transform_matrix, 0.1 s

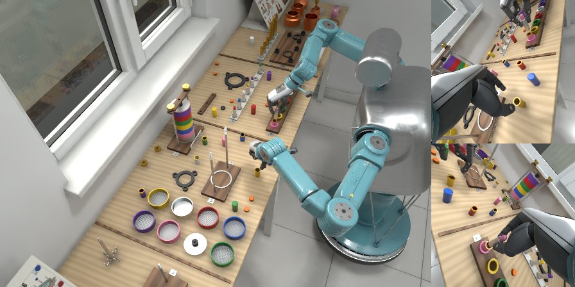R 519 64 110, -1 -1 -100, 87 50 -1, 5, tips 16 31 124, 16 57 126, 6 45 63. L 500 331 92, 1 0 -100, -77 64 -1, 24, tips 15 -20 124, 15 -74 126, 7 -43 74. Base. Camera 257 1118 1177, 30 -57 -76, -91 -41 -5
right matrix: -0.498 0.867 -0.005 0.519 0.867 0.498 -0.008 0.064 -0.004 -0.008 -1.000 0.110; gripper: 0.005; thumb: 0.016 0.031 0.124; index: 0.016 0.057 0.126; middle: 0.006 0.045 0.063
left matrix: -0.638 -0.770 0.006 0.500 -0.770 0.638 -0.003 0.331 -0.001 -0.007 -1.000 0.092; gripper: 0.024; thumb: 0.015 -0.020 0.124; index: 0.015 -0.074 0.126; middle: 0.007 -0.043 0.074
base: 0.000 0.000 0.000

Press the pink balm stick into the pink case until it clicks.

right matrix: -0.496 0.869 -0.003 0.520 0.869 0.496 0.000 0.063 0.002 -0.003 -1.000 0.110; gripper: 0.000; thumb: 0.017 0.038 0.123; index: 0.017 0.049 0.123; middle: 0.006 0.045 0.064
left matrix: -0.636 -0.772 0.005 0.500 -0.772 0.636 -0.004 0.330 0.000 -0.006 -1.000 0.092; middle: 0.007 -0.043 0.073
